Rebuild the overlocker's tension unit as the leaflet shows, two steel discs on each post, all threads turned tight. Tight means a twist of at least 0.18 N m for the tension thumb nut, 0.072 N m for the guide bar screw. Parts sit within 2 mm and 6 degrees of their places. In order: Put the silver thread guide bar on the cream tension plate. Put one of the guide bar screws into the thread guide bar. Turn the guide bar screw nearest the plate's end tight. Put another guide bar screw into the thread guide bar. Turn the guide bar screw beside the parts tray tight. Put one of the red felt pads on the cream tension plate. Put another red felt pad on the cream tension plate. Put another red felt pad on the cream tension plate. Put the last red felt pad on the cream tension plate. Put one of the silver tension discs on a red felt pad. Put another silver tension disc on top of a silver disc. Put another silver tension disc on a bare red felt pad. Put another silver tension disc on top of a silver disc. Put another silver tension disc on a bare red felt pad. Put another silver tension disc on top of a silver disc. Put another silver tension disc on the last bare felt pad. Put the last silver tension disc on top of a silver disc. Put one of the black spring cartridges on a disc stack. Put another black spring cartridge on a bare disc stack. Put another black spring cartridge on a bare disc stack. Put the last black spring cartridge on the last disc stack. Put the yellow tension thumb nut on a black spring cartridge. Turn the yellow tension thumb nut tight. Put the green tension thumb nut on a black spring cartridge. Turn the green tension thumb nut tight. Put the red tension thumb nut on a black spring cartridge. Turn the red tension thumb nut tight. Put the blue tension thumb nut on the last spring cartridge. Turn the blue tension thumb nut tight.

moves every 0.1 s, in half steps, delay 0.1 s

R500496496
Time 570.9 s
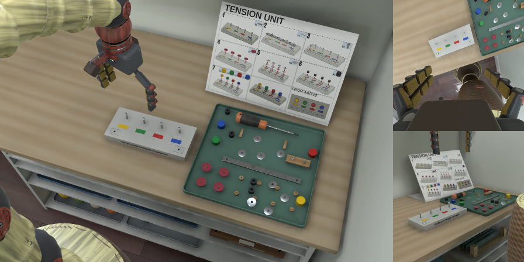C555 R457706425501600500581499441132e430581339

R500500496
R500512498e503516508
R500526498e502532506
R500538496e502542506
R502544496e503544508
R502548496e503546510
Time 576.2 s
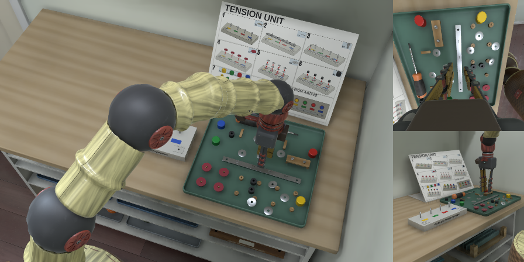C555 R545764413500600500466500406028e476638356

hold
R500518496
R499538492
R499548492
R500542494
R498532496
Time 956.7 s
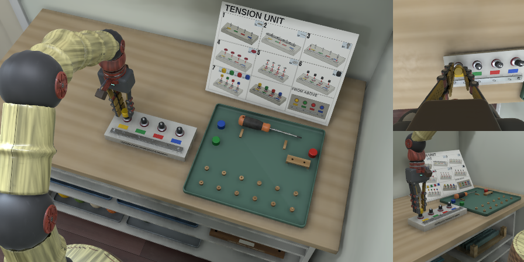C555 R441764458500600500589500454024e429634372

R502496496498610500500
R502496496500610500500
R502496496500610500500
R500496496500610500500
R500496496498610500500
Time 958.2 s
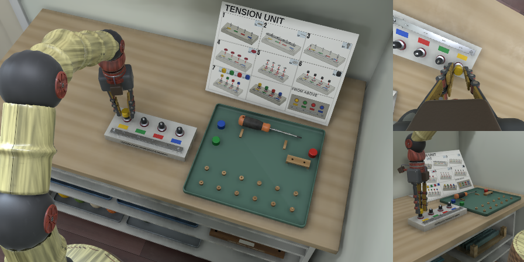C555 R441764458500600500400500490031e429634372

R500498498
hold
hold
hold
R502496496500454500500
R502496496500406500500
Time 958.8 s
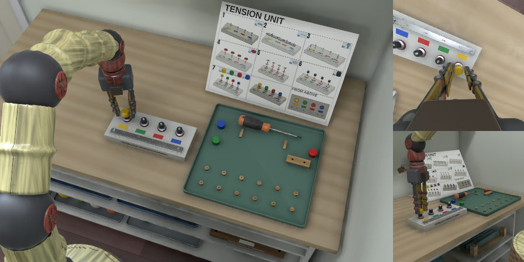C555 R441765458500600500400500490033e429634372

R502496496500390500500
R500496496502390502500
R500496498502390502500
R502496498500390500500
R502496496500390500500
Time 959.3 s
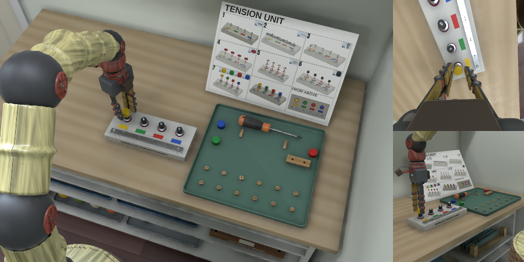C555 R441765458500600500452500412033e430634372

R502496496500390500500
R502496498502390500500
R502496498502390500500
R502496498500390500500
R500496498500390500500
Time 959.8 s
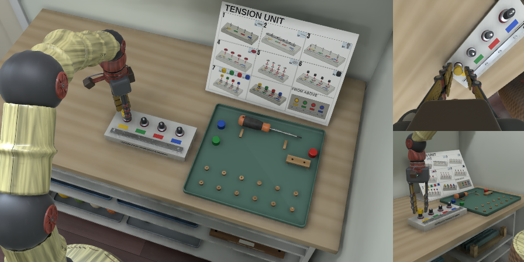C555 R441764458500600500551500414033e430634372

R500496498502390500500
R500496498502390500500
R502496498500390500500
R502496498500390500500
R500498500502390500500
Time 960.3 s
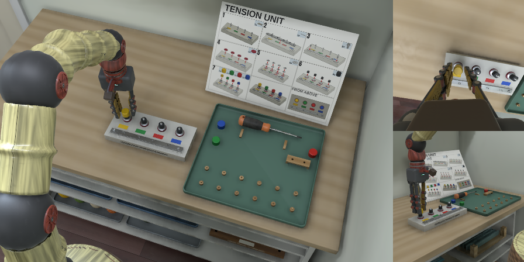C555 R441764458500600500600500501033e430634372

R500496498502390500500
R500496498500390500500
R500496498500390500500
R500498498502390500500
R500496498502390500500
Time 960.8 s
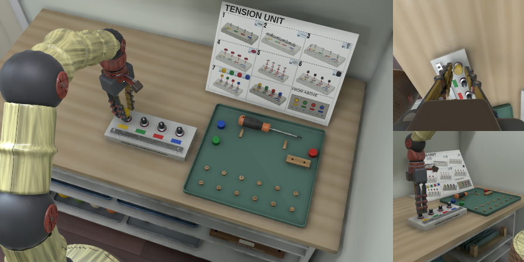C555 R441764458500600499549501587033e430634373

R498496498502390500500
R498496498500390500500
R500496496500390500500
R500496496502392500500
R500496496502392500500
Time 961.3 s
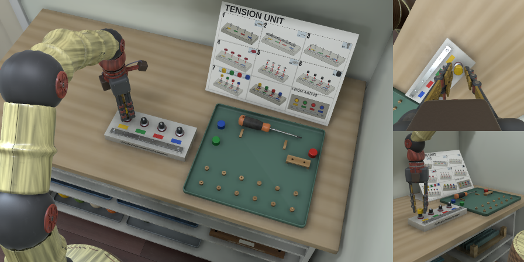C555 R441764459500600499459501591033e429634373

R500496496500398500483
R500496498500438500500
R500498498500488500500
R502496498500546500500
R502496498500590500500
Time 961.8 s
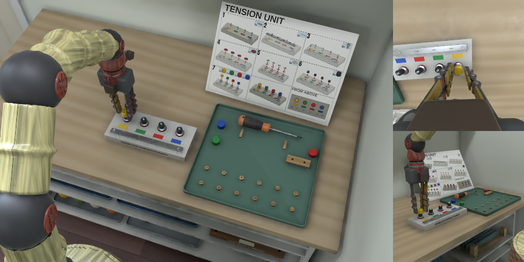C555 R441764458500600500406500535032e429634372

R502496498500608500500
R502496498500610500500
R502496498500610500500
R502496498500610500500
R502496498500608500500
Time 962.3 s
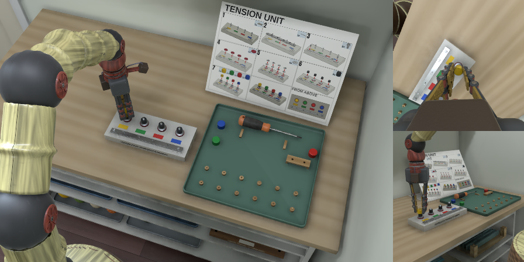C555 R441765458500600500476500597024e429634373

R502496498500608500500
R502496498498610500500
R502496498498610500500
R502496496498610500500
R502496496498610500500
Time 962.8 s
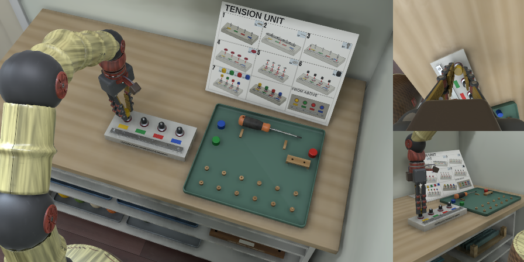C555 R441765458500600500571500570024e430634372

R502496496498610500500
R502496496498610500500
R502496496500610500500
R502496496500610500500
R502496496500610502500
